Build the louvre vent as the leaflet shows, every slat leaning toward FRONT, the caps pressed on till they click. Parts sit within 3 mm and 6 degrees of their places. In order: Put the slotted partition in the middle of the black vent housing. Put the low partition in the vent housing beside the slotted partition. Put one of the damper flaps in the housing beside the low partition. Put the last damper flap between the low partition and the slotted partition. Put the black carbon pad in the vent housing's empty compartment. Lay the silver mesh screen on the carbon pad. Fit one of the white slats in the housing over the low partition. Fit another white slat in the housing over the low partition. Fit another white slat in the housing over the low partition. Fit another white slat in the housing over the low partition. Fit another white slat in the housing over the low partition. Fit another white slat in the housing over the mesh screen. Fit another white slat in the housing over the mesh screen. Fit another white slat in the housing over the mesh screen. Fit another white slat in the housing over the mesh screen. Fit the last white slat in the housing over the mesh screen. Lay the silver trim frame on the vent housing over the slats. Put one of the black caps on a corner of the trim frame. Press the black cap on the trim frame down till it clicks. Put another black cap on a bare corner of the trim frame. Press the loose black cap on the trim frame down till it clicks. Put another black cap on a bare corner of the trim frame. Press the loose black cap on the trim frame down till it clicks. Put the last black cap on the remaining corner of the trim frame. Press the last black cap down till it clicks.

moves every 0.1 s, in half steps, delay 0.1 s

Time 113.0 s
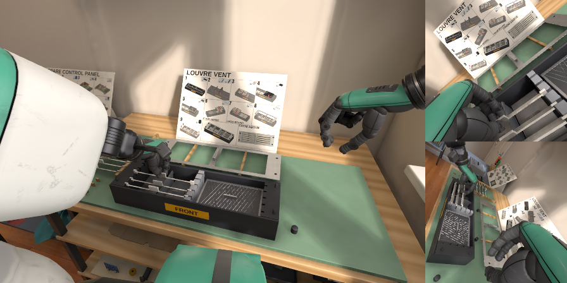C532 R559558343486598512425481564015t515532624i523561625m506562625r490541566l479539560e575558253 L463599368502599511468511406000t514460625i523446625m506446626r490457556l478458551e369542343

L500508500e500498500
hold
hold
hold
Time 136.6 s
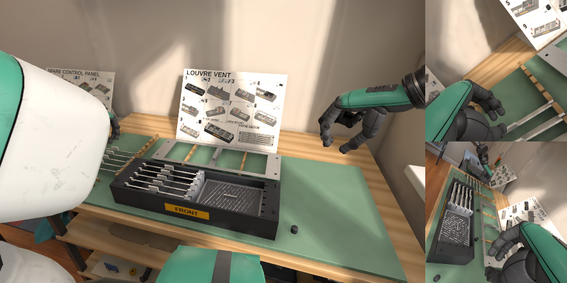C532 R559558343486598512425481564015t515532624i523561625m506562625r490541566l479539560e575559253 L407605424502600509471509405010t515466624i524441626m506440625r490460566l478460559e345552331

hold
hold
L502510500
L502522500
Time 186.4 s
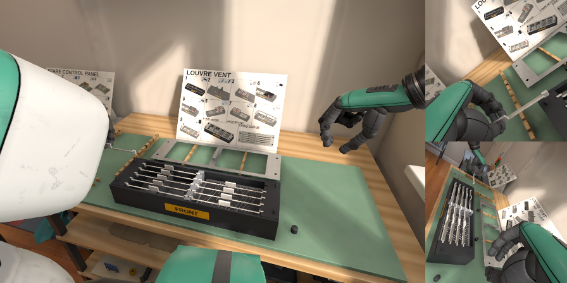C532 R559558343486598512425481564015t515532624i523561625m506562625r490541566l479539560e575558253 L421590392503599510471510405000t515461624i524446625m507446625r490459557l479460552e338555324

L605500470r500499499l500499499e571480558
L605500470
L605500470
L607500470
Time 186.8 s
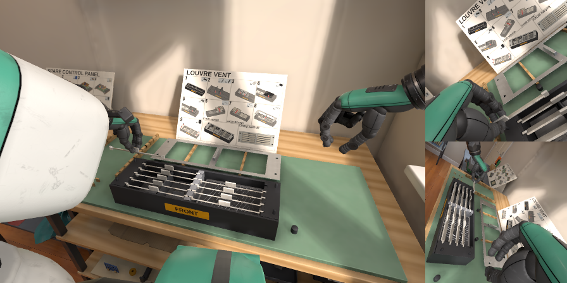C532 R559558343486598512425481564015t515532624i523561625m506562625r490541566l479539560e575559253 L444590385503599510471510405000t515461624i524446625m507446625r490458557l478459551e352552337

L607500470r500499499l500499500e595484541
L605500470e596482532
L605498470e599486526
L605500470e604490519
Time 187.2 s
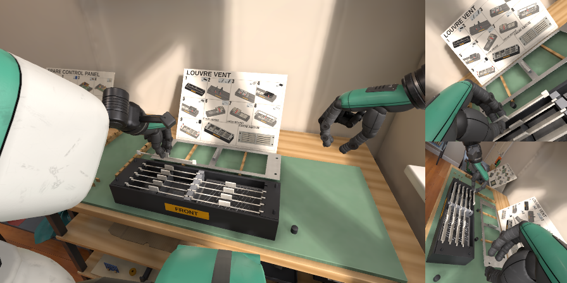C532 R559558343486598512425481564015t515532624i523561625m506562625r490541566l479539560e575558253 L467590379503599510471510405000t515461624i524446625m507446625r490458556l478458551e372549345

L605500470e603492511
L603500471e604494503
L601500471e598494496
L597500472
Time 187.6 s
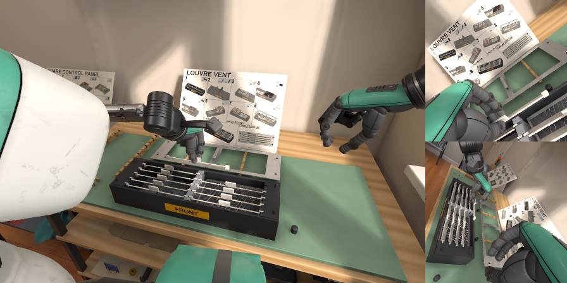C532 R559558343486598512425481564015t515532624i523561625m506562625r490541566l479539560e575558253 L489590373503599510471510405000t515461624i524446625m507446625r490457556l478458551e395547348

L585504475
L572508479502502500500
L551518486
L527526492
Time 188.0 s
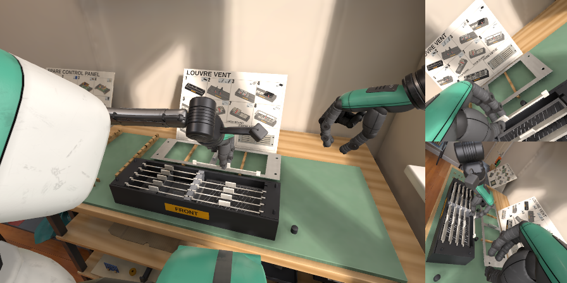C532 R559558343486598512425481564015t515532624i523561625m506562625r490541566l479539560e575558253 L508591367503599510470510405000t515461624i524446625m507446625r490457556l478458551e414547345

L508524499t502487495
L500512500
hold
hold
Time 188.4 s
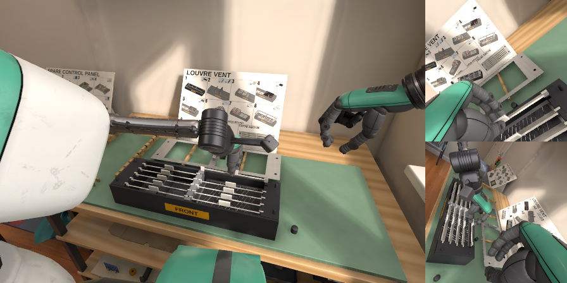C532 R559558343486598512425481564015t515532624i523561625m506562625r490541566l479539560e575559253 L512595366503599510470511405000t516461624i524446625m507446625r490457556l478458551e417550344

L500504500502500498500
L498510500504500497500
L498512500
L498508500
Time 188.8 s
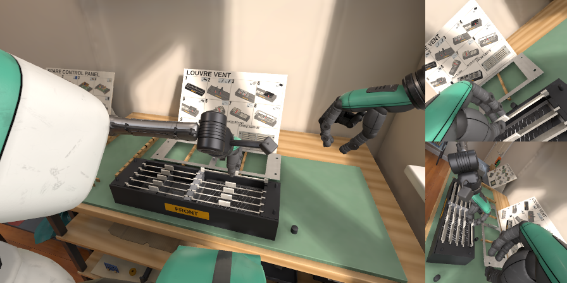C532 R559558343486598512425481564015t515532624i523561625m506562625r490541566l479539560e575558253 L512596366504599512470512405000t516461624i524446625m507446625r490457556l478458551e416550344

hold
hold
hold
L500502498
L500506498
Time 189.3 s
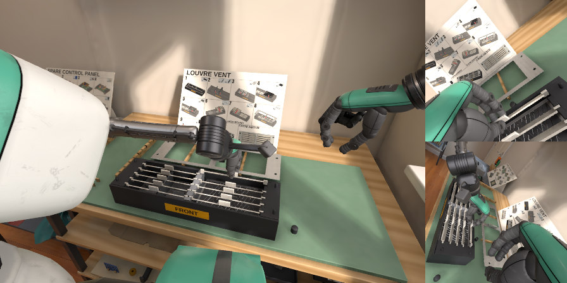C532 R559558343486598512425481564015t515532624i523561625m506562625r490541566l479539560e575558253 L512597366504599512470513405000t516461624i524446625m507446625r490457556l478458551e416551345

L500510500
L500512500
L500514500e502500500
L500516498
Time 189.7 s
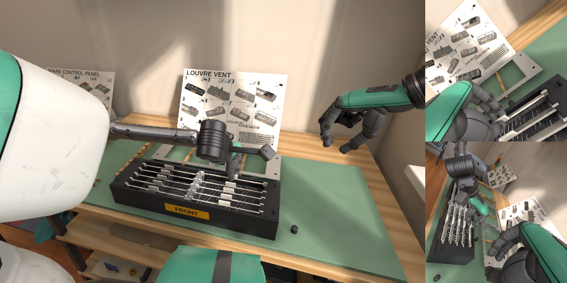C532 R559558343486598512425481564015t515532624i523561625m506562625r490541566l479539560e575558253 L512600366505599512470513405000t516461624i524446625m507446625r490457556l478458551e416552345

hold
L500502500
hold
hold
Rt500498500i500503500m500503500 Lt501491497i498505498m499505497
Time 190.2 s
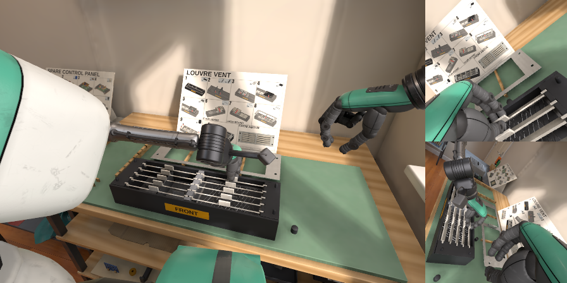C532 R559558343486598512425481564015t515532624i523561625m506562625r490541566l479539560e575559253 L512602366504599512470513405000t516461624i524446625m507446625r490457556l478458551e416552345

Lt500497499i499502499m500502499
Lt500501500i500499500m500499500
Rt500499500 Lt500501500i501498500m500498500
Lt500501500i501498500m500498500
Lt500502500i500497500m500498500
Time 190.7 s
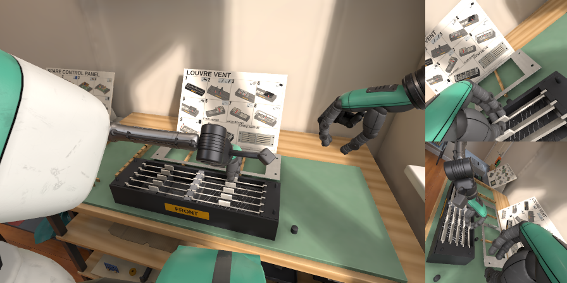C532 R559558343486598512425481564020t515530624i523564625m506565625r490541566l479539560e575559253 L512602366504599512470513405003t515463624i524445625m507445625r490457556l478458551e416552345

Lt500503500i500497500m500497500
Lt500503500
Lt500504500
hold
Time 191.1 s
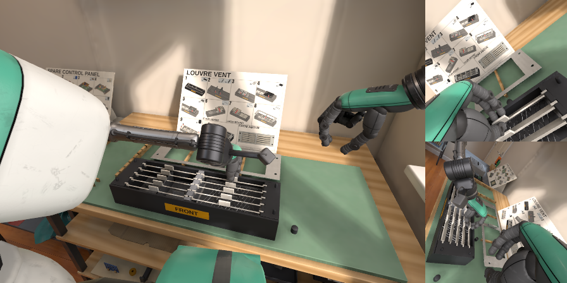C532 R559558343486598512425481564020t515530624i523564625m506565625r490541566l479539560e575559253 L512601367504599512470513405007t515463624i524442625m507442625r490457556l478458551e416552345

R498500502 L500498498t500504500
R490504514500498500500 L500486498
R478512528498496500500 L496470499t500505501
R466518541498494498500 L482456503500506500500t500503501
